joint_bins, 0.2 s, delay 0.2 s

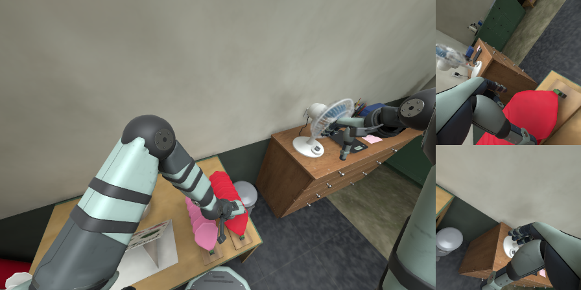R joints 161 -16 -55 114 -55 -20 -4, 454 -335 519, 0 0 -100, 100 0 0, 81, tips 13 -10 103, 18 89 104, 3 90 105, -11 90 102. L joints 119 -12 30 120 -3 29 -49, 358 -64 186, 7 3 -100, -40 92 0, 61, tips 13 10 103, 13 -89 104, 5 -37 63, -8 -34 55. Torso joints 839. Base. Camera 136 -3 825, 71 3 -71, 3 -100 0

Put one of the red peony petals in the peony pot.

128 128 128 128 128 128 128 255 128 128 128 128 128 128 128 128 128 128 128 128 128 128 128 128 128 128 128 190 128 128 128 128 128 128 128 128 128 128 128 128 128 128 126 128
